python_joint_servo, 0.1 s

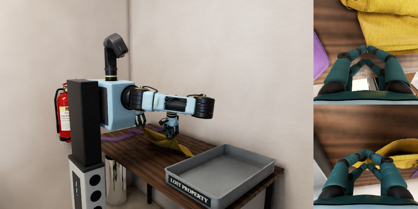R joints 83 59 -93 135 77 -77 -14, 355 -138 141, 10 14 -99, -2 99 14, 0, tips 18 -6 132, 19 4 133, -19 11 131, -19 -3 132. L joints 85 66 -96 136 -101 75 -19, 355 169 140, 9 -14 -99, -1 -99 14, 0, tips 18 11 131, 19 -5 132, -19 -6 131, -19 5 132. Torso joints 737. Base. Camera -483 -1013 562, 63 75 -18, 77 -64 0
right.servo_j([1.443, 1.035, -1.619, 2.363, 1.348, -1.346, -0.239])
right.gripper.move(0.000)
right.move_thumb(0.018, -0.006, 0.132)
right.move_index(0.019, 0.004, 0.133)
right.move_middle(-0.019, 0.011, 0.131)
right.move_ring(-0.019, -0.003, 0.132)
left.servo_j([1.492, 1.160, -1.676, 2.382, -1.764, 1.307, -0.338])
left.gripper.move(0.000)
left.move_thumb(0.018, 0.011, 0.131)
left.move_index(0.019, -0.005, 0.132)
left.move_middle(-0.019, -0.006, 0.131)
left.move_ring(-0.019, 0.005, 0.132)
torso.move(0.737)
base.move(0.000, 0.000, 0.000)

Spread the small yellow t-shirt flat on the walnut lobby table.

right.servo_j([1.483, 1.048, -1.562, 2.335, 1.408, -1.350, -0.293])
right.move_thumb(0.018, 0.007, 0.125)
right.move_index(0.019, -0.017, 0.122)
right.move_middle(-0.019, -0.007, 0.123)
right.move_ring(-0.019, 0.016, 0.121)
left.servo_j([1.535, 1.166, -1.619, 2.352, -1.699, 1.319, -0.382])
left.move_thumb(0.018, -0.002, 0.125)
left.move_index(0.019, 0.016, 0.122)
left.move_middle(-0.019, 0.012, 0.122)
left.move_ring(-0.019, -0.013, 0.122)
